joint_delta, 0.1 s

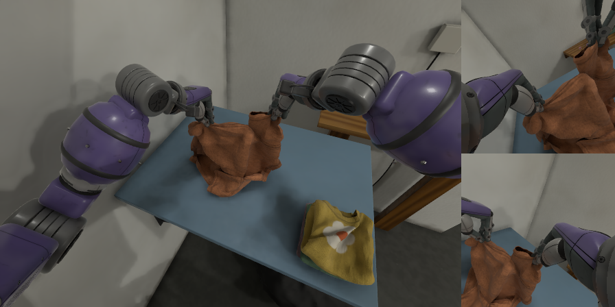R joints 88 39 -64 114 39 -71 67, 556 -37 251, 17 28 -95, 97 11 21, 0, tips 14 42 125, 21 50 126, 4 49 126, -12 47 122. L joints 56 29 -24 110 32 -77 22, 575 131 195, 19 -15 -97, -95 23 -23, 0, tips 13 -40 124, 22 -51 126, 4 -50 126, -13 -47 122. Torso joints 460. Base. Head 8 48. Camera 152 11 545, 66 9 -74, 14 -99 0

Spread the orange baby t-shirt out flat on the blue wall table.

R512512515544507473525501t508546473i496473485m501484491r500500500 L508504508534500470518500t508457474i496528485m502516491r500500500 B500500500
